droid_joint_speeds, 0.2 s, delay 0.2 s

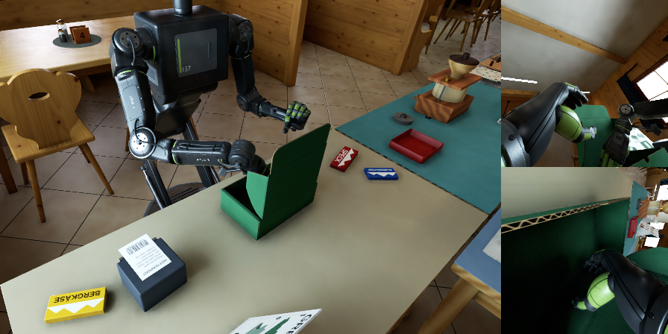R joints 47 15 -44 74 54 -63 -90, 617 -52 815, 67 -5 -74, -24 93 -28, 62, tips 15 8 124, 21 86 125, 4 86 125, -12 86 122, -27 88 109. L joints -2 13 4 101 138 -57 -91, 439 130 971, 48 -88 -5, -16 -3 -99, 53, tips 15 -13 124, 21 -80 126, 4 -80 125, -13 -81 122, -28 -83 109. Torso joints 399. Base. Camera 1067 -601 1517, -58 53 -62, 64 77 6

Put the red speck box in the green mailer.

[0.09, 0.05, 0.04, 0.07, 0.05, -0.13, 0.03, 0.35, 0.000, 0.000, 0.000, 0.000, 0.000, 0.000, 0.000, 0.000, 0.000, 0.000, 0.000, 0.000, 0.000, 0.000, 0.000, -0.01, 0.00, 0.00, 0.01, 0.00, 0.00, 0.00, 0.45, 0.000, 0.000, 0.000, 0.000, 0.000, 0.000, 0.000, 0.000, 0.000, 0.000, 0.000, 0.000, 0.000, 0.000, 0.000, 0.000, 0.000, 0.000, 0.00]
